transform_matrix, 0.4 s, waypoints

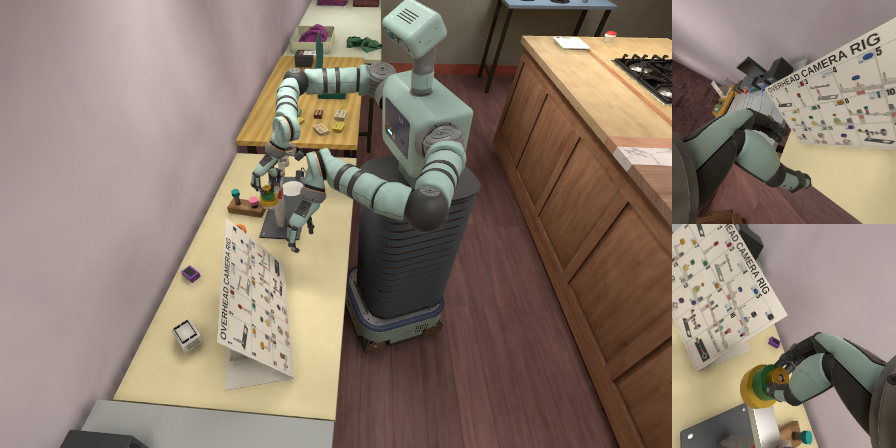R 532 17 1037, -1 0 -100, 97 25 -1, 21, tips 13 22 104, 19 55 106, 3 57 105. L 477 299 1069, -6 5 -100, -77 -64 1, 59, tips 13 -3 105, 18 -75 105, 3 -75 106. Base. Camera 571 947 1762, -20 -68 -70, -96 29 -1
right matrix: -0.253 0.967 -0.010 0.532 0.967 0.253 -0.001 0.017 0.001 -0.010 -1.000 1.037; gripper: 0.021; thumb: 0.013 0.022 0.104; index: 0.019 0.055 0.106; middle: 0.003 0.057 0.105
left matrix: 0.633 -0.772 -0.056 0.477 -0.770 -0.636 0.053 0.299 -0.076 0.009 -0.997 1.069; gripper: 0.059; thumb: 0.013 -0.003 0.105; index: 0.018 -0.075 0.105; middle: 0.003 -0.075 0.106
base: 0.000 0.000 0.000

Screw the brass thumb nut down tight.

right matrix: 0.113 0.994 -0.001 0.534 0.994 -0.113 -0.003 0.016 -0.003 0.000 -1.000 1.037; gripper: 0.026; thumb: 0.013 0.019 0.104; index: 0.019 0.057 0.106; middle: 0.003 0.060 0.106
left matrix: 0.634 -0.772 -0.047 0.476 -0.770 -0.636 0.048 0.297 -0.067 0.005 -0.998 1.069; gripper: 0.060
